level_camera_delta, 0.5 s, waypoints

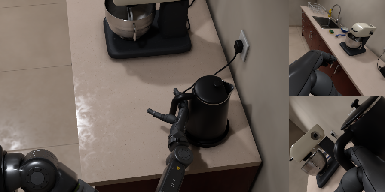R 104 1294 978, -63 7 77, 76 -10 64, 96, tips 15 -12 123, 21 106 124, 4 106 126, -12 107 122, -28 103 103. L -537 1060 925, 79 60 -8, -9 -2 -100, 96, tips 15 12 123, 21 -106 124, 4 -106 125, -13 -107 122, -28 -104 102. Camera 1445, 2 79 61, 100 -3 0

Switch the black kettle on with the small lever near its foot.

R510497447502527508499t500500500i500499501m500500500r500499500l500502499 L500500501500500500500
